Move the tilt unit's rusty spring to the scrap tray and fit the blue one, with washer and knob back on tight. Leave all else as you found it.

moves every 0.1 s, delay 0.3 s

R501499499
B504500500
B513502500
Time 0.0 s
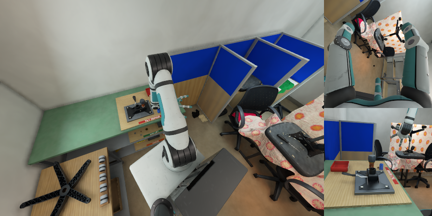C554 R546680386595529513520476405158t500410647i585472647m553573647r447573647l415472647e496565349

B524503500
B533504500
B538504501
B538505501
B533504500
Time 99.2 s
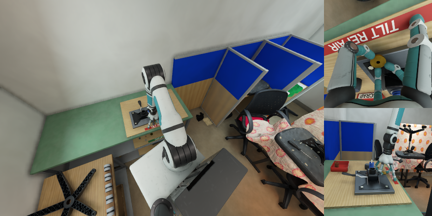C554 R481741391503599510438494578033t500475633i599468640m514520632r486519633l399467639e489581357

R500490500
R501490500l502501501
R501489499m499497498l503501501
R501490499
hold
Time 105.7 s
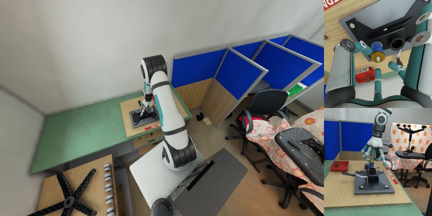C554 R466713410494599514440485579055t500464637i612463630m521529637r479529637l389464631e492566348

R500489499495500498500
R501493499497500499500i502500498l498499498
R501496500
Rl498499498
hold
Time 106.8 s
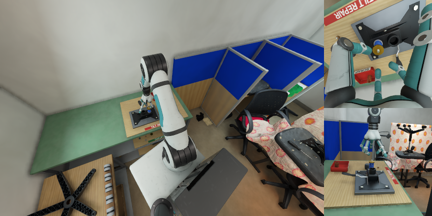C554 R466704410500600500439500580064t500459641i611464631m523532640r477532640l390464631e492565347

Rm514519497r486519497
Rt500490498i495502502
Rm503504499
Rt500498500
R501499499t500505501i497501501m499499500r501499500l502501501
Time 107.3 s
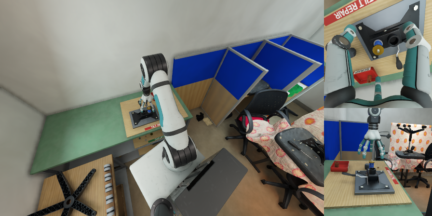C554 R466704410500600500439500580158t500411647i587472646m552572647r448572647l414472646e492565347

R502498500500499500500t500511500i494502500m497496500r503496500l505502500
R504497501500497500500t500512500i491503500m495493500r505493500l508503500
R509497503500494500500t500509500i490503500m494492500r506492500l510503500
R514497505500491500500t500507500i491503500m494492500r506492500l510503500
R518499507500488500500t500505500i490503500m494492500r506492500l510503500
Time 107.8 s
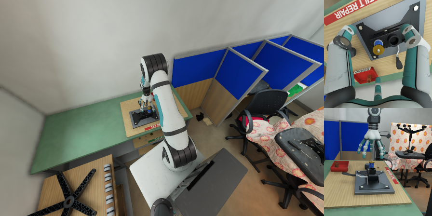C554 R467704410500600500438500578151t500419647i580474647m550568647r450568647l420474647e492565347

R520501508500486500500t500504500i490503500m494492500r506492500l510503500
R521503509500485500500t500505500i489503500m494491500r506492500l511504500
R522505509500485500500t500506500i489503500m494491500r506492500l511504500
R521506508500485500500t500507500i489503500m494491500r506492500l511504500
R521507508501484500500t500507500i489504500m493491500r506491500l511503500
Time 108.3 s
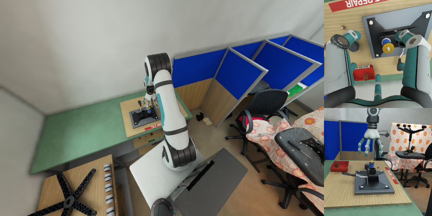C554 R476704414500600500421500561123t500428647i564479647m540556647r460556647l435479647e497566349

R520508508501484500500t500508500i489504500m493491500r506491500l511503500
R519509508500484500500t500508500i489504500m493491500r506491500l511503500
R519511508500485500500t500509500i489504500m493491500r507491500l511504500
R519512507500484500500t500508500i495502500m497496500r507491500l505502500
R518513507500484500500t500509500i495501500m497495500r503495500l505502500
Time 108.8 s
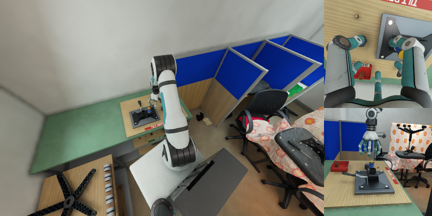C554 R487709419500600500406500535094t500440647i548484647m531542647r469543647l452484647e502570354

R517513506501484499500t500510500m497496500r503496500
R516515506501483499500t500503499i496501499m497496499r503496499l504501499
R514516506500483500500t500512496i483506494m489485494r511485494l517506494
R513517504500484500500t500504500i500501500m500499500r500500499l501500500
R511517504501484500500t500505499i496501499m497496499r502497499l504501499
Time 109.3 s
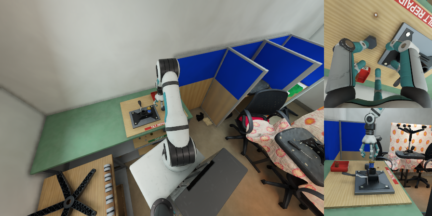C554 R497717424500600500400500504072t500453647i540487647m525534647r475534647l460487647e507576358

R508515503501486500500t500499501i508497502m505507502r495507502l492497502
R506512501500489500500
R503507500500493500500t500499501
R502504500500496500500i503499501
R501501499i501500501l499500501
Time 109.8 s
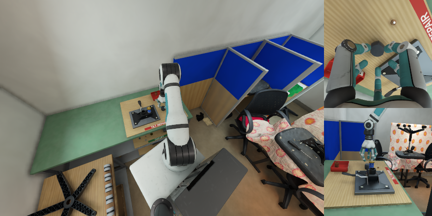C554 R502726426500600500403500476064t500459646i537488646m523532646r477532646l462488646e509584362

hold
hold
hold
hold
R500502499
R499507499
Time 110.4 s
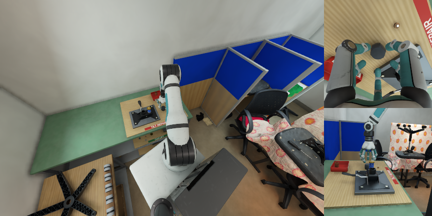C554 R502727426500600499404500472068t500458647i540487647m525534646r476533646l460487647e509585363

R499514499500499500500
R499519499
R500519499
R500517498
R501513499
R500508499501500500500
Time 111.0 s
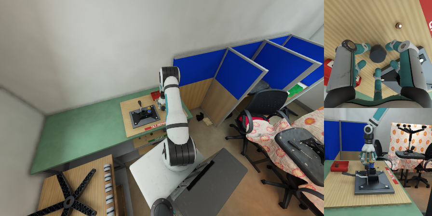C554 R502736426500600499404500472068t500458647i540487647m525534646r476533646l460487647e509592365

R500504499
R500500499
hold
hold
Rt500502500i498501500m499499501r500499501l502501500
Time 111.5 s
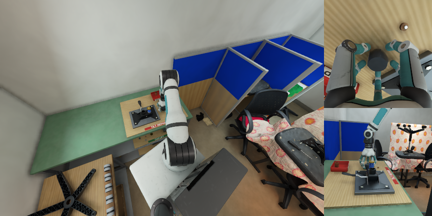C554 R502740426500600500404500472068t500458647i540487647m525534646r476533646l460487647e509595366

Rt500505500i495502500m497497501r503497501l505502500
Rt500508500i492503500m495494500r505494500l508503500
Rt500510500i490503500m494492500r506492500l510503500
Rt500505500i495501500m497495500r503495500l505502500
Rt500505500i495501500m497495500r503496500l506502500
Rt500501499i498500499m499498499r501498499l503500499
Rt500513495i482506492m489485492r511485492l519505492
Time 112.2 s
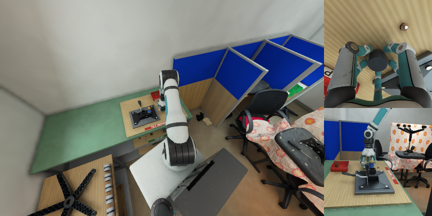C554 R502740426500600500404500472051t500468647i531490647m520528647r480527647l468490647e509595366

Rt500524488i468510481m480473481r519473482l532510481
Rt500530483i461513473m476467474r524467474l540512472
R500498499
R500494499i463513474r523469475l539511473
R500489499m478468475
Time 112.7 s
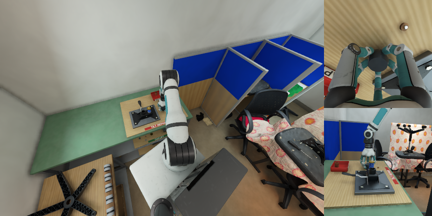C554 R502740426500600500404500472045t500470646i528491646m518525646r482524646l471491646e509595366

R501482499500497500500i462513474r523468474
R500475499500494500500t500529483m477467474l540510473
R499469499500489500500
R498467498500485500500
R496466497500483500500
